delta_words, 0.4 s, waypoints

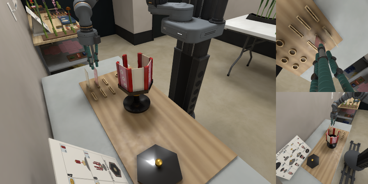R -278 440 797, -4 100 -3, -85 -5 -53, 26. Base. Camera 594, -2 63 77, 100 3 0

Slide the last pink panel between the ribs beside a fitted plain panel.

R right 2 down 32 tipnear 1 tipleft 2 open 1 B500500500
